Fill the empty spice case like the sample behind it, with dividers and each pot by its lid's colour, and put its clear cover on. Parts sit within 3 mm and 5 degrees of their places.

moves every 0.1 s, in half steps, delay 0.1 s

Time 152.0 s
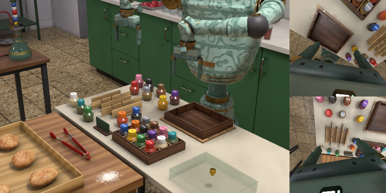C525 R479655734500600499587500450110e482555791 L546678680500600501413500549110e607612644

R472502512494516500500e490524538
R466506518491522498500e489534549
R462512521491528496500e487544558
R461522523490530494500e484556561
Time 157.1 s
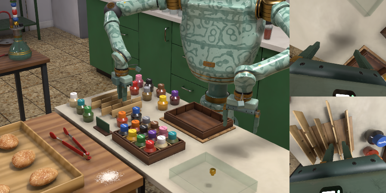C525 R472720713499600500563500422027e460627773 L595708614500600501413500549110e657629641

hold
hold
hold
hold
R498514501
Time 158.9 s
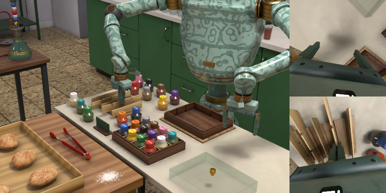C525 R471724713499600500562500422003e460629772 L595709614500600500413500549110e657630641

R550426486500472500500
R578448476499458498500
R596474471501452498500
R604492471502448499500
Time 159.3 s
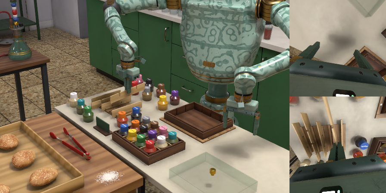C525 R482709710499600499577500436003e459623771 L595709614500600500413500549110e657630641

R606500470500448500500
R608500470499448498500
R606498470499448498500
R606498470500448500500
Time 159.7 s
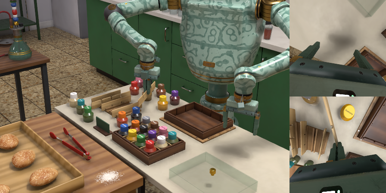C525 R505708703500600500596500472003e462626755 L595709614500600500413500549110e657630641

R606500470500450500500
R608500470499450498500
R606498470499448498500
R606498470498448499500
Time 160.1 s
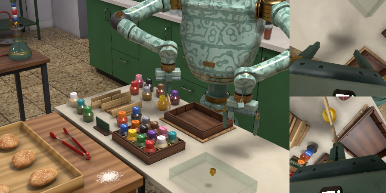C525 R529708696500600500599500511003e472631735 L595709614500600500413500549110e657630641

R606502470498448499500
R604506471500450500500
R601518469500456500500
R590532473499466498500
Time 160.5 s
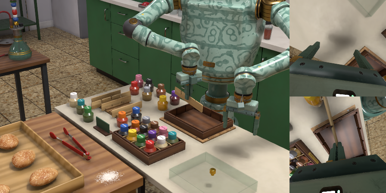C525 R553709689500600500587500549003e489634717 L595709614500600500413500549110e657630641

R558540486499480498500
R526538495
R506524498
hold
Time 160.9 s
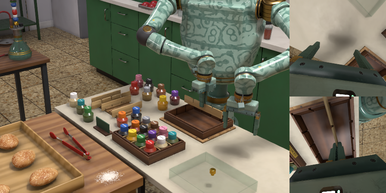C525 R566717685500600500577500563003e502641711 L595709614500600500413500549110e657630641

hold
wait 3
R498500501
hold
hold
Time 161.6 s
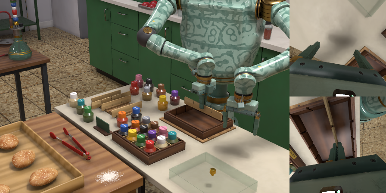C525 R566718685500600500578500563003e502642712 L595709614500600500413500549110e657630641

hold
R502500499
R505504496500502500500
R504512499
R502518499
R500524500
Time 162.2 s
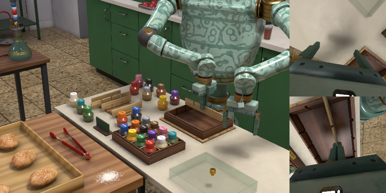C525 R567719684500600500578500562003e503643712 L595709614500600500413500549110e657630641

R500528500498500501500
R501532502
R500530500
R500522500
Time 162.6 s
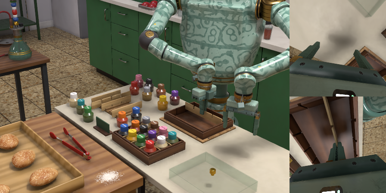C525 R567726684500600500578500562003e505647713 L595709614500600500413500549110e657630641

R500512500
R501506502
hold
hold
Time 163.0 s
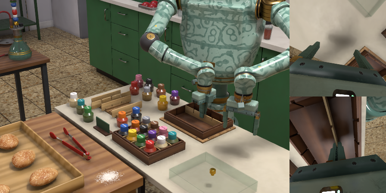C525 R567729684500600500578500562003e506649714 L595709614500600500413500549110e657630641

hold
R500500500500500500513
hold
hold
hold
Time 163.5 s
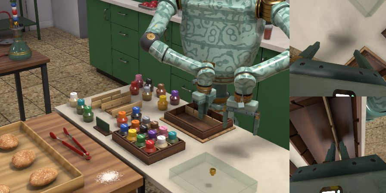C525 R567729684500600500578500562016e506649714 L595709614500600500413500549110e657630641

R501490502
R499474502
R496450501500498500510
R494424502500496500500
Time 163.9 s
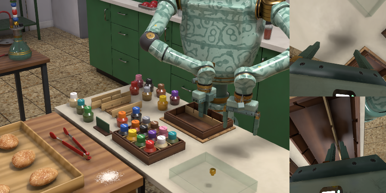C525 R567727684500600500578500562016e505647713 L595709614500600500413500549110e657630641

R474424511500488500500
R443444525500476500500
R419470535502466499500
R406488541502460499500
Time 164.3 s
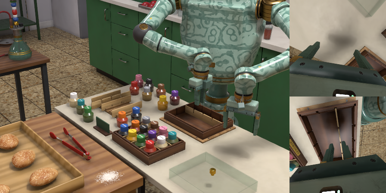C525 R560712687500600499571501570026e495637714 L595709614500600500413500549110e657630641

R402498542502458499500
R400500543500458500500
R400500543500458500500
R400500543501456502500
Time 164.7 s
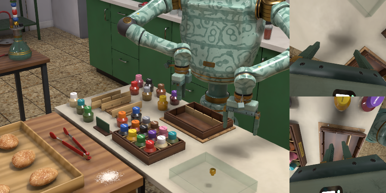C525 R539710696501600499546500589026e477634729 L595709614500600500413500549110e657630641

R402500542501456502500
R402500542502458499500
R402500542502458499500
R402500544500456500500
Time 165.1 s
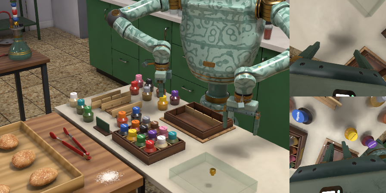C525 R517710705501600500515500599026e465629749 L595709614500600500413500549110e657630641

R402500542500456500500
R402500542501456502500
R404500542501458502500
R402500542500458500500
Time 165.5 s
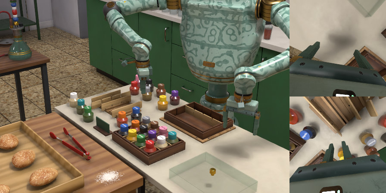C525 R495711715501600500482500598026e459624770 L595709614500600500413500549110e657630641

R402500542500456500500
R402504542500456500500
R403514540500460500500
R411528538500468500500
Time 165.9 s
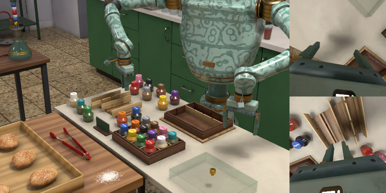C525 R473711724501600500451500587026e459620786 L595709614500600500413500549110e657630641

R431536530501480502500
R463540517
R489530505
R498512501498498501500
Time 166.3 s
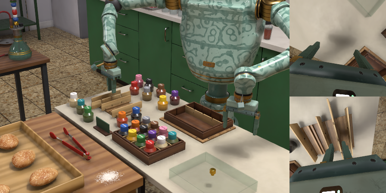C525 R458719731501600501438500579026e460621789 L595709614500600500413500549110e657630641

hold
hold
hold
hold
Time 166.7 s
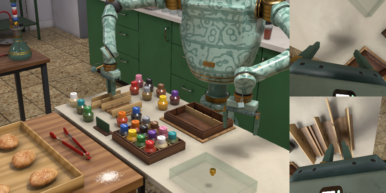C525 R457720731501600500438501578026e460622789 L595709614500600500413500549110e657630641

hold
R502498499
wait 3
R499514498
R498528499
R498534501
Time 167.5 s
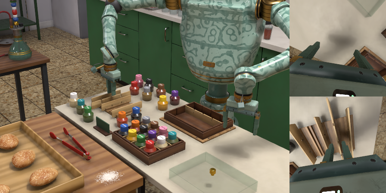C525 R457721731501600500438501578026e460622788 L595709614500600500413500549110e657630641

R499532502
R500520500
R502510499500500500474
Re498496492
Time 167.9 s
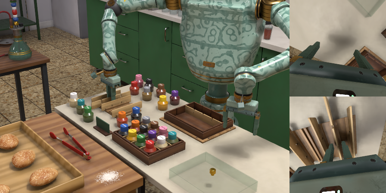C525 R457728730501600500438501578026e460625785 L595709614500600500413500549110e657630641

hold
hold
R501496502
R501482502
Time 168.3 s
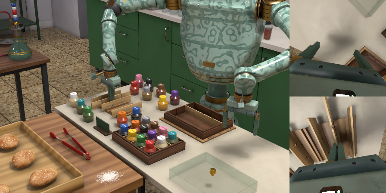C525 R457729730501600500438501578003e460625784 L595709614500600500413500549110e657630641

R502460499500502500500
R513434494500506500500
R527416486500510500500
R552426471502524499500
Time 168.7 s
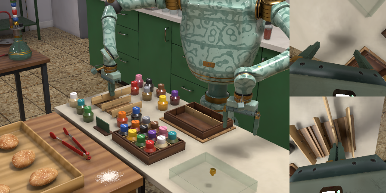C525 R458720730501600500439501579003e460621788 L595709614500600500413500549110e657630641

R575450458502536499500
R590474450500542500500
R595490446500546500500
R597498446500548500500e498512418
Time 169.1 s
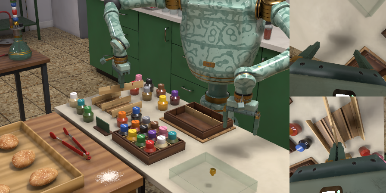C525 R473708721500600500460500592003e459620784 L595709614500600500413500549110e657630641

R597500448500548500500
R595498448500546500500
R595498448500546500500
R597500448500548500500
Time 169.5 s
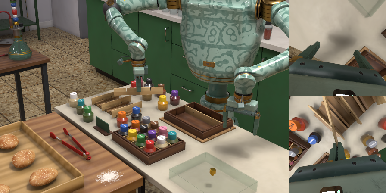C525 R495708709500600500495500600003e460623765 L595709614500600500413500549110e657630641

R599500447499548498500
R597498448499548498500
R597498446500548500500
R595500446498546501500
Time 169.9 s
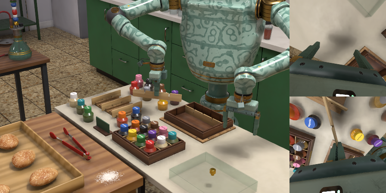C525 R516708697500600500531500595003e467627743 L595709614500600500413500549110e657630641

R595500448498546501500
R594502449500548500500
R594506449500546500500
R590518452498538499500
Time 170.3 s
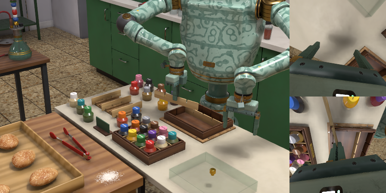C525 R538708685500600500563500578003e481630723 L595709614500600500413500549110e657630641

R581532456498528499500
R552538471498516501500
R523538487
R505524496
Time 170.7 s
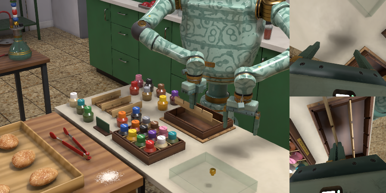C525 R555714676500600500578500563003e497636712 L595709614500600500413500549110e657630641

hold
hold
hold
hold
hold
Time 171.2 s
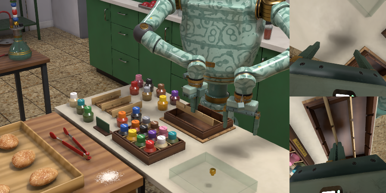C525 R555718675500600500578500562003e498638712 L595709614500600500413500549110e657630641

R499500502
hold
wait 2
R499502502
R499504502499502498500
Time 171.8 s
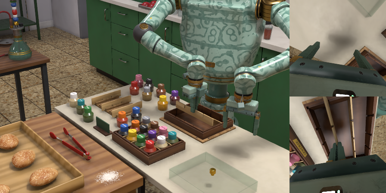C525 R555718675500600500578500562003e498638712 L595709614500600500413500549110e657630641

R501510502
R500518500500500500500
R500524500
R501530502
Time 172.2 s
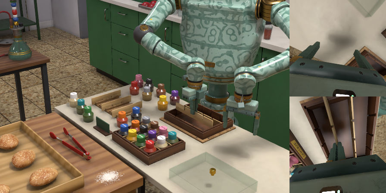C525 R555721675500600500578500562003e498639713 L595709614500600500413500549110e657630641

R501532502
R500532500
R500522500
R500512500
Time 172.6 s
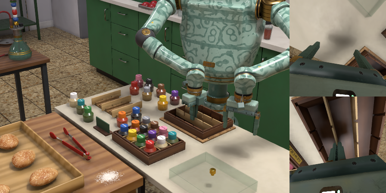C525 R555728675500600500579500562003e500644714 L595709614500600500413500549110e657630641

hold
hold
L500500500
hold
R499508502500500500513
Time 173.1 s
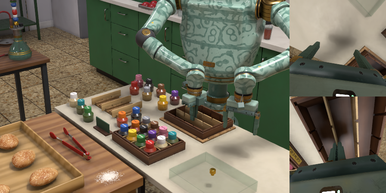C525 R555728675500600499579500562003e501644714 L595709615500600500413500549110e657630641

hold
hold
hold
R502496501
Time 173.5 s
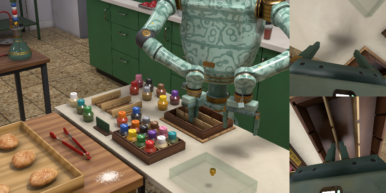C525 R555729675500600500579500562016e501645714 L595709614500600500413500549110e657630641

R502484499
R500466500500500500510
R496442501500498500500
R488424503500492500500
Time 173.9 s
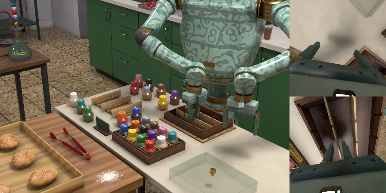C525 R555724675500600499578500562026e500643714 L595709614500600500413500549110e657630641

R466432514500476500500
R442450523500460500500
R423474530502452499500
R416492532502448499500
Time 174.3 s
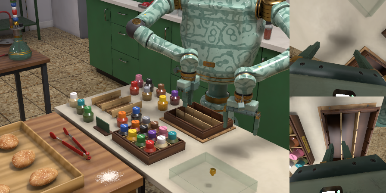C525 R546711679501600499563501578026e490634716 L595709614500600500413500549110e657630641

R414500533500448500500
R412500533501448502500
R412500535502448501500
R412500533500448500500
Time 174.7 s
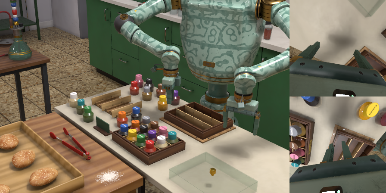C525 R526710686501600499527500596026e476631729 L595709614500600500413500549110e657630641

R412500533500448500500
R414500535500448500500
R414500533500448500500
R414500533501448502500
